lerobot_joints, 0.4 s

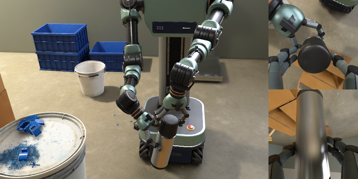R joints 32 -7 58 41 -71 -164, 644 -6 545, 28 71 -65, -93 36 0, 66, tips 0 -46 145, 12 38 147, -12 37 146. L joints 70 -16 20 6 -91 -53, 660 17 649, -7 -18 -98, -37 92 -14, 80, tips 0 49 146, 12 -48 147, -12 -48 147. Torso joints 439. Camera 1559 72 1317, -85 -18 -49, -18 98 -4
{"right_j1.pos": 31.6, "right_j2.pos": -7.4, "right_j3.pos": 57.6, "right_j4.pos": 40.5, "right_j5.pos": -70.6, "right_j6.pos": -164.0, "right_grip.pos": 52, "right_thumb_x.pos": 0.0, "right_thumb_y.pos": -45.9, "right_thumb_z.pos": 145.5, "right_index_x.pos": 11.5, "right_index_y.pos": 37.8, "right_index_z.pos": 146.6, "right_middle_x.pos": -11.5, "right_middle_y.pos": 36.6, "right_middle_z.pos": 146.5, "left_j1.pos": 69.9, "left_j2.pos": -16.5, "left_j3.pos": 19.6, "left_j4.pos": 5.6, "left_j5.pos": -91.1, "left_j6.pos": -52.8, "left_grip.pos": 64, "left_thumb_x.pos": 0.0, "left_thumb_y.pos": 49.5, "left_thumb_z.pos": 145.6, "left_index_x.pos": 11.5, "left_index_y.pos": -47.8, "left_index_z.pos": 146.7, "left_middle_x.pos": -11.5, "left_middle_y.pos": -48.1, "left_middle_z.pos": 146.7, "t1.pos": 438.7}

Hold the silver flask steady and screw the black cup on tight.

{"right_j1.pos": 31.5, "right_j2.pos": -7.4, "right_j3.pos": 58.2, "right_j4.pos": 40.4, "right_j5.pos": -70.8, "right_j6.pos": -163.8, "right_grip.pos": 41, "right_thumb_x.pos": 0.0, "right_thumb_y.pos": -17.9, "right_thumb_z.pos": 140.6, "right_index_x.pos": 11.5, "right_index_y.pos": 15.3, "right_index_z.pos": 141.7, "right_middle_x.pos": -11.5, "right_middle_y.pos": 14.2, "right_middle_z.pos": 141.5, "left_j1.pos": 69.5, "left_j2.pos": -16.5, "left_j3.pos": 20.5, "left_j4.pos": 5.5, "left_j5.pos": -91.6, "left_j6.pos": -52.8, "left_grip.pos": 42, "left_thumb_x.pos": 0.0, "left_thumb_y.pos": 48.5, "left_thumb_z.pos": 145.7, "left_index_x.pos": 11.5, "left_index_y.pos": -32.1, "left_index_z.pos": 146.8, "left_middle_x.pos": -11.5, "left_middle_y.pos": -32.4, "left_middle_z.pos": 146.8, "t1.pos": 439.0}
